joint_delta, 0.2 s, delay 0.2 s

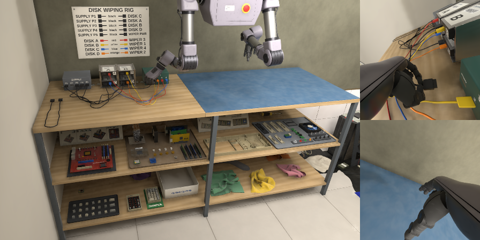R joints -27 6 134 -9 -72 24, 321 -321 187, 0 0 -100, 94 -34 0, 96, tips 15 -12 123, 26 105 124, 5 106 125, -16 106 122, -40 102 103. L joints -17 -1 94 -37 -85 121, 283 382 37, 18 5 -98, 37 -93 2, 0, tips 16 -38 109, 21 -50 110, 5 -45 65, -12 -42 58, -28 -39 52. Torso joints 664. Base. Camera -1477 660 736, 85 -24 -47, -25 -97 3

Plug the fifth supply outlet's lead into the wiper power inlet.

L560501432495520511500t500495498i499505497m500500499r500500500l500500499 B500500500
